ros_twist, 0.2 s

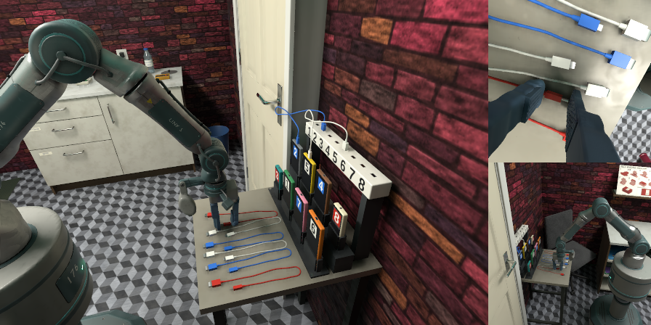R 588 41 752, -3 1 -100, -100 -3 3, 35. Base. Camera 559 -602 1360, 15 84 -52, 97 -22 -6

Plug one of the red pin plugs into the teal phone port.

twist: {linear: {x: 0.002, y: -0.001, z: -0.006}, angular: {x: 0.00, y: 0.00, z: 0.00}}
gripper: {position: 0.026}
cmd_vel: {linear: {x: 0.000, y: 0.000}, angular: {z: 0.00}}
